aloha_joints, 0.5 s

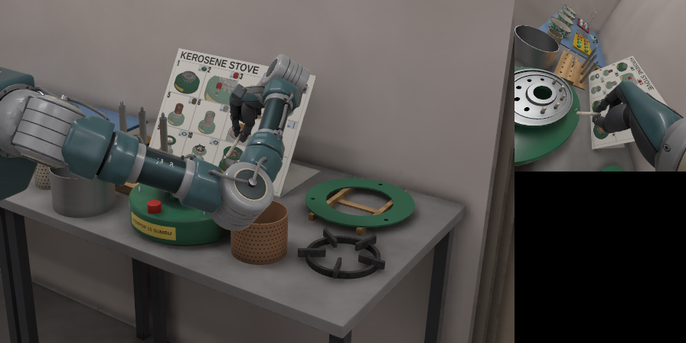R joints 54 43 -31 85 94 -81 -44, 591 -159 188, 8 21 -97, 32 92 23, 0, tips 15 36 125, 16 55 126, 6 44 66, -9 41 59, -21 40 54. Torso joints 616. Base. Camera -759 -1161 840, 75 53 -40, 58 -81 1
[0.943, 0.746, -0.542, 1.489, 1.644, -1.413, -0.767, 0.00, 0.015, 0.036, 0.125, 0.016, 0.055, 0.126, 0.006, 0.044, 0.066, -0.009, 0.041, 0.059, -0.021, 0.040, 0.054, 0.616, 0.000, 0.000, 0.000]

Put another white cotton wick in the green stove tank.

[0.802, 0.909, -0.462, 1.926, 1.587, -1.310, -0.832, 0.00, 0.016, 0.042, 0.123, 0.017, 0.047, 0.124, 0.006, 0.044, 0.066, -0.010, 0.041, 0.059, -0.021, 0.040, 0.053, 0.616, 0.000, 0.000, 0.000]
